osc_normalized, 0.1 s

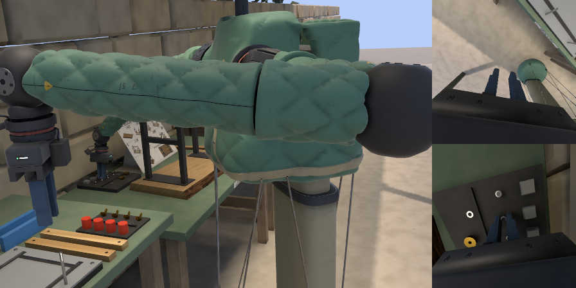R 472 -1001 763, 12 15 -98, 76 -65 0, 12. L 599 531 1222, 0 0 -100, -24 -97 0, 22. Base. Camera 530 1209 1491, -28 -92 -27, -95 31 -6

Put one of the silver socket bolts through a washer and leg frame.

[-0.059, 0.025, 0.048, 0.000, 0.000, 0.000, 1.00, 0.000, 0.000, 0.000, 0.000, 0.000, 0.000, 0.59, 0.000, 0.000, 0.000]
